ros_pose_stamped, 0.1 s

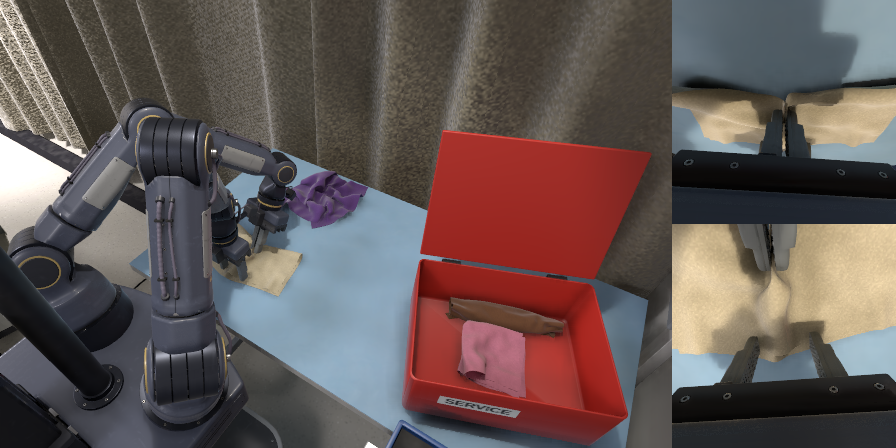R 345 -1 18, 1 0 -100, -3 -100 0, 56. L 433 -2 19, -50 6 -87, -11 -99 0, 3. Base. Camera -75 -577 868, 59 38 -72, 54 -84 0
right_pose: {position: {x: 0.3453, y: -0.0007, z: 0.0180}, orientation: {x: 1.000, y: -0.014, z: 0.003, w: 0.001}}
right_gripper: {position: 0.0555}
left_pose: {position: {x: 0.4332, y: -0.0019, z: 0.0191}, orientation: {x: -0.964, y: 0.051, z: 0.259, w: 0.015}}
left_gripper: {position: 0.0033}
base: {forward: 0.0000, left: 0.0000, turn_left: 0.000}

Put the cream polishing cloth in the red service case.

right_pose: {position: {x: 0.3463, y: -0.0009, z: 0.0153}, orientation: {x: 1.000, y: -0.014, z: 0.003, w: 0.001}}
left_pose: {position: {x: 0.4327, y: -0.0015, z: 0.0172}, orientation: {x: -0.964, y: 0.051, z: 0.259, w: 0.017}}
left_gripper: {position: 0.0009}
